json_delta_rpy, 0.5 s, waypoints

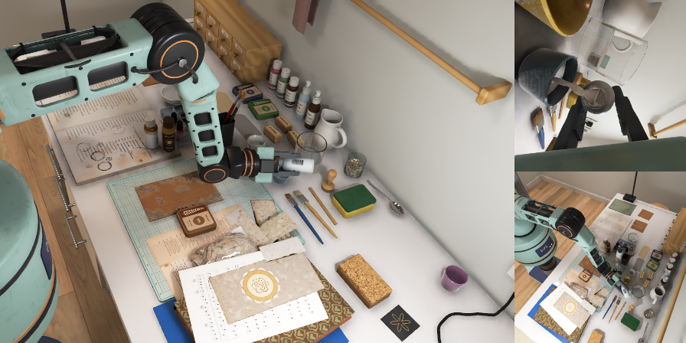R 779 14 64, 95 -26 -15, 27 52 81, 34. Camera 167 -633 883, 43 57 -70, 86 -49 12

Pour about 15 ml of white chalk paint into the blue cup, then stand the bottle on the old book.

{"arm": {"position": {"x": 1.2, "y": -0.5, "z": -1.1}, "rotation": {"roll": 1.7, "pitch": 1.9, "yaw": 0.0}, "grip": 0.30}}
